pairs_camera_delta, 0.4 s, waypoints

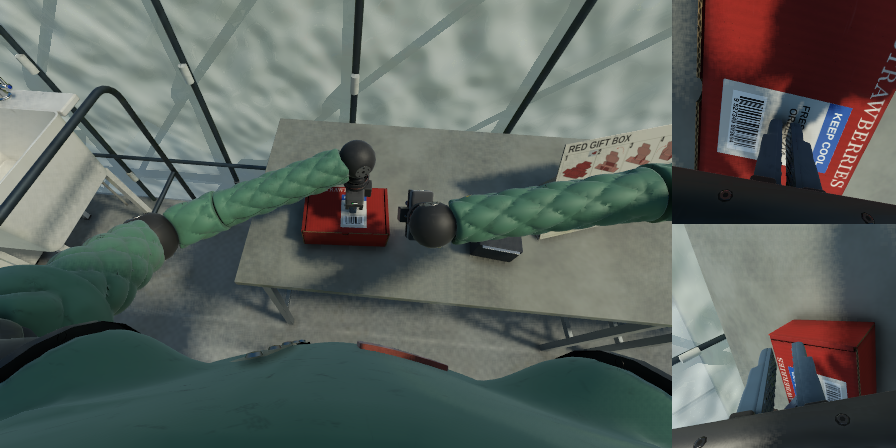R 191 -39 767, 3 -20 98, -3 98 20, 17. L 51 -49 877, 0 50 87, 4 -87 49, 6. Base. Head 3 60. Camera 832, 0 -50 -87

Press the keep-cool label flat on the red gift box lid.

R: position x=+28 y=-13 z=-2 rotation rx=-3.1 ry=-0.3 rz=+0.0 grip=+40 | L: position x=-1 y=-1 z=-11 rotation rx=-0.1 ry=+0.0 rz=+0.0 grip=+2 | base forward=+0 left=+0 turn_left=+0.0 | head pan=-0.1 tilt=+0.0
